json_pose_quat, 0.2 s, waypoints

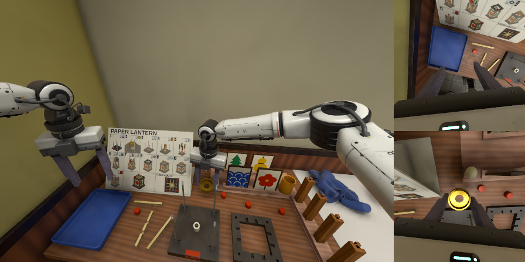R 535 -173 883, 0 0 -100, -58 -82 0, 61. L 540 200 1026, 0 0 -100, 0 -100 0, 80. Base. Camera 157 -24 1374, 83 -23 -50, -27 -96 0
{"right": {"position": [0.535, -0.173, 0.883], "rotation": [0.000, -0.953, 0.303, 0.001], "gripper": 0.061}, "left": {"position": [0.540, 0.200, 1.026], "rotation": [0.000, 1.000, 0.001, -0.001], "gripper": 0.080}, "base": [0.000, 0.000, 0.000]}

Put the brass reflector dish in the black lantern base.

{"right": {"position": [0.535, -0.174, 0.913], "rotation": [-0.001, -0.953, 0.303, 0.003], "gripper": 0.060}}
